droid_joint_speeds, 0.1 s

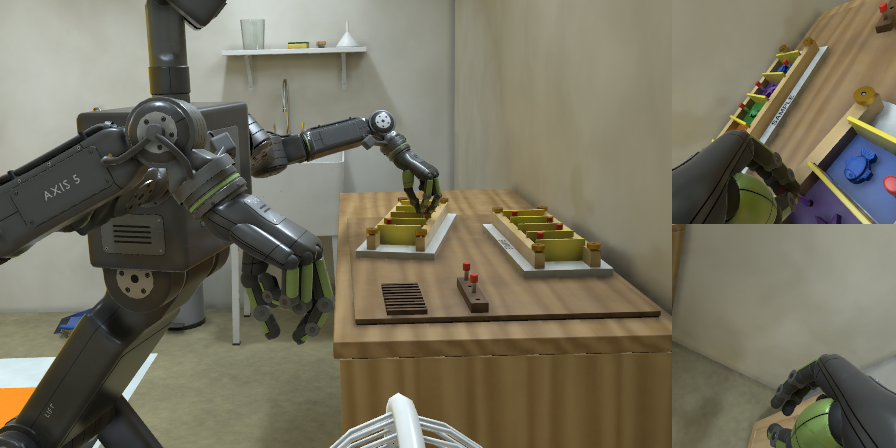R joints 142 104 -116 117 84 -80 10, 370 -455 187, 0 0 -100, 100 9 0, 14, tips 15 32 124, 24 61 126, 7 62 125, -10 40 66, -21 39 60. L joints 132 111 -115 77 101 -73 -48, 314 652 92, 5 0 -100, -97 25 -5, 0, tips 17 -42 122, 23 -50 124, 3 -58 127, -10 -43 56, -22 -41 51. Torso joints 404. Base. Camera 624 -1144 445, -27 94 -21, 96 27 -3

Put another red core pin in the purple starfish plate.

[0.00, 0.00, 0.00, 0.00, 0.00, 0.00, 0.00, 0.85, 0.000, 0.000, 0.000, 0.000, 0.000, 0.000, 0.000, 0.000, 0.000, 0.000, 0.000, 0.000, 0.000, 0.000, 0.000, -0.01, 0.01, -0.01, 0.04, -0.01, 0.02, 0.02, 1.00, 0.000, 0.000, 0.000, 0.000, 0.000, 0.000, 0.000, 0.000, 0.000, 0.000, 0.000, 0.000, 0.000, 0.000, 0.000, 0.000, 0.000, 0.000, 0.00]
